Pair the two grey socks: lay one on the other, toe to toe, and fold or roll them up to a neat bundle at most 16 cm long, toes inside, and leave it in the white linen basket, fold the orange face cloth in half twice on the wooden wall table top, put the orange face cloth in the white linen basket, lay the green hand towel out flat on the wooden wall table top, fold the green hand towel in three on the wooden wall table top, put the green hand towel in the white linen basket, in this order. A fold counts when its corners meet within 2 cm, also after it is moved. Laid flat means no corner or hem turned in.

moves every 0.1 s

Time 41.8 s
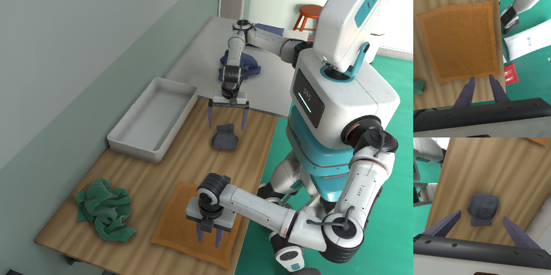C545 R527733500500600500400500508125e543660573 L507728368501600500595500467042e574658334

R501528501
R500527500
R501524500
R500522500
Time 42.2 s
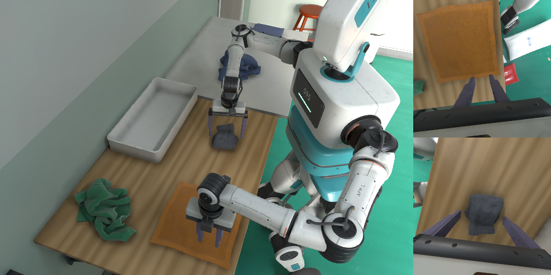C545 R527745500500600500400500508125e543665572 L507728368500600500595500467042e574657334

R500519500
R500511500
hold
R500500500
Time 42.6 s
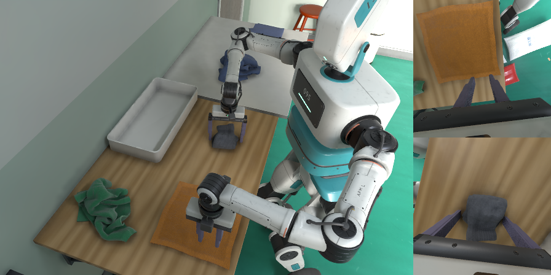C545 R527751500500600500400500508125e543668572 L507728367500600500595500467042e574657334

R500500500500500500485
hold
hold
hold
hold
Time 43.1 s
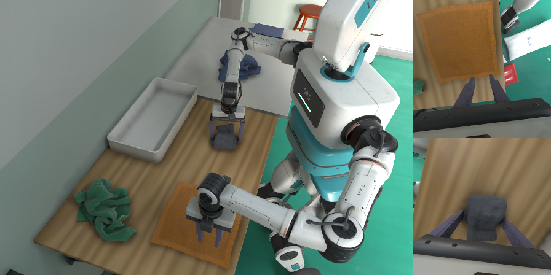C545 R527751500500600500400500508110e543668572 L507728367501600500595500467042e574658334

hold
R500500500500500500490
R500500500500500500490
R500501500500500500490
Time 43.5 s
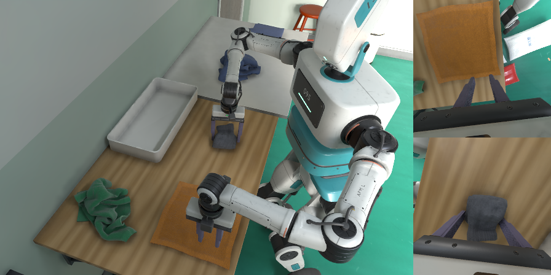C545 R527751500500600500400500508100e543668572 L507728367501600500595500467042e574658334

R500500500500500500490
R500499500500500500490
R500500500500500500490
R500501501500500500490
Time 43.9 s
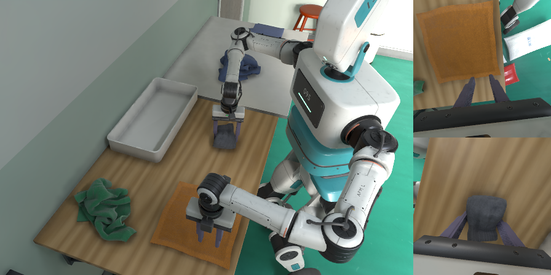C545 R527751500500600500400500508080e543668572 L507728367501600500595500467042e574658334

R500500501500500500490
R500499500500500500490
R500500500500500500490
R500501500500500500490
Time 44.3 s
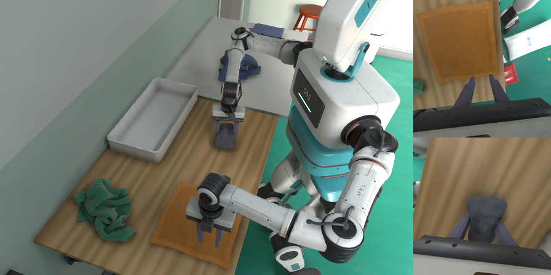C545 R527751500500600500400500508061e543668572 L507728367501600500595500467042e574658334

R500501500500500500490
R500500500500500500490
R500499500500500500490
R500499500500500500490
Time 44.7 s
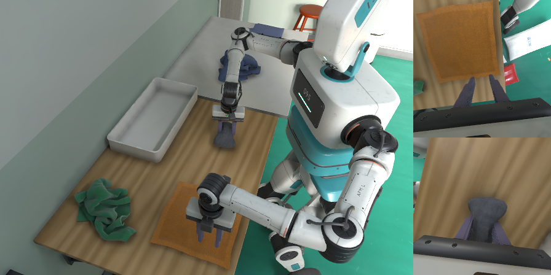C545 R527751500500600500400500508042e543668572 L507728367501600500595500467042e574658334

R500500500500500500490
R500501500500500500490
R500501500500500500490
R500500500500500500490
